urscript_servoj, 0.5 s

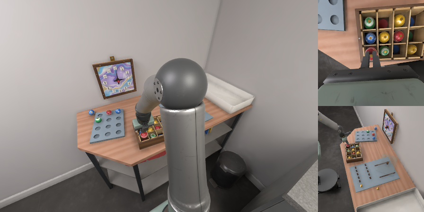R joints 13 16 9 124 -5 26 4, 491 -42 120, 24 -2 -97, -9 -100 0, 9. Torso joints 530. Camera 8 109 703, 69 -37 -62, -47 -88 0
servoj([0.2272, 0.2713, 0.1488, 2.1701, -0.0905, 0.4582, 0.0757])
rq_move(235)
set_torso([0.530])

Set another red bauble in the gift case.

servoj([0.1960, 0.3670, 0.1167, 2.2011, -0.1260, 0.3327, 0.1105])
rq_move(237)
